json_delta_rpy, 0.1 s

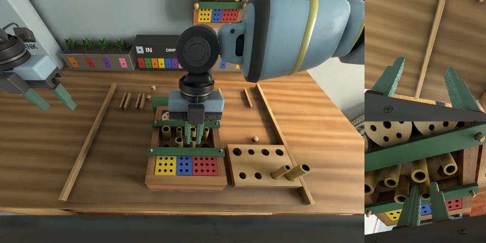R 389 -28 112, -30 0 -96, -2 -100 0, 15. L 455 319 165, 1 -1 -100, -1 -100 1, 61. Base. Head 0 53. Camera 197 0 436, 60 0 -80, 0 -100 0

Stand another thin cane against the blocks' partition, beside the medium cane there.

{"right": {"position": {"x": 0.6, "y": -0.1, "z": -0.1}, "grip": 0.00}}
